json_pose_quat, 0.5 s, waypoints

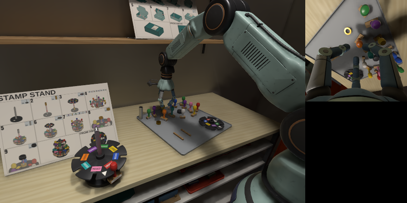R 582 -125 121, 1 1 -100, 31 -95 -1, 36, tips 0 -26 146, 23 13 147, -22 13 147. Base. Camera 21 451 493, 69 -60 -41, -65 -76 3
{"arm": {"position": [0.582, -0.125, 0.121], "rotation": [0.005, -0.988, -0.156, -0.004], "gripper": 0.036, "thumb": [0.000, -0.026, 0.146], "index": [0.023, 0.013, 0.147], "middle": [-0.022, 0.013, 0.147]}, "base": [0.000, 0.000, 0.000]}

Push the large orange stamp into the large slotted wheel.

{"arm": {"position": [0.588, -0.137, 0.094], "rotation": [0.000, -0.988, -0.151, -0.007], "middle": [-0.022, 0.013, 0.146]}}
